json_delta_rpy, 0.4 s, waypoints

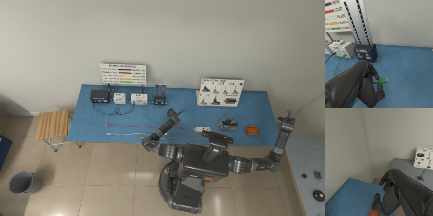R 459 -600 421, 63 13 -77, 19 -98 -1, 13, tips 18 27 106, 17 67 108, 6 44 74, -10 40 66, -22 39 60. L 508 232 75, 34 -32 -88, -69 -73 0, 4, tips 18 -33 106, 18 -59 108, 6 -45 63, -10 -43 56, -22 -42 51. Base. Camera -375 279 1710, 49 4 -87, 18 -98 5

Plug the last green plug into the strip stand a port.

{"right": {"position": {"x": 0.1, "y": 0.1, "z": 0.0}, "thumb": {"thumb_x": -0.1, "thumb_y": -0.8, "thumb_z": -0.2}, "index": {"index_x": 0.0, "index_y": -0.1, "index_z": 0.4}, "middle": {"middle_x": -0.8, "middle_y": -0.4, "middle_z": -0.1}, "ring": {"ring_x": 0.0, "ring_y": 0.0, "ring_z": -0.6}, "little": {"little_x": 0.7, "little_y": 0.1, "little_z": -0.6}}, "left": {"position": {"x": -12.1, "y": 69.6, "z": 1.4}, "rotation": {"roll": -0.1, "pitch": 0.4, "yaw": 17.9}, "grip": 0.00, "thumb": {"thumb_x": 0.2, "thumb_y": -3.9, "thumb_z": -2.0}, "index": {"index_x": 1.3, "index_y": 6.0, "index_z": -3.0}, "middle": {"middle_x": 0.0, "middle_y": 0.8, "middle_z": 0.7}, "ring": {"ring_x": -0.2, "ring_y": 0.0, "ring_z": 0.1}, "little": {"little_x": 0.4, "little_y": 0.0, "little_z": 0.0}}, "base": {"forward": 0.0, "left": -0.1, "turn_left": 0.0}}
